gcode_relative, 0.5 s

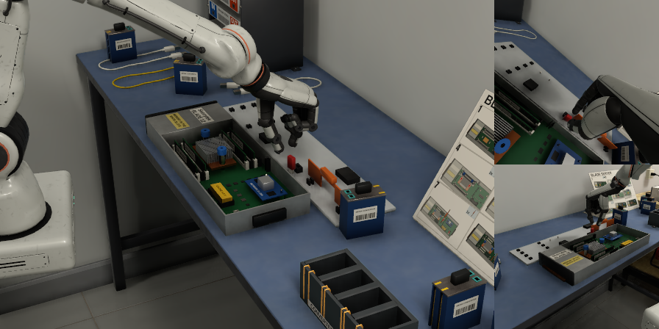R 653 29 971, 5 2 -100, 93 36 6, 4, tips 21 48 177, 23 84 178, 9 62 106, -14 57 94, -30 56 85. Base. Camera 286 -1494 1805, 16 86 -49, 98 -19 -2

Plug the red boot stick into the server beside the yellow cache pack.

G91 G1 X10.7 Y5.0 Z-20.5 A0.0 B0.1 C-0.5 S3.9
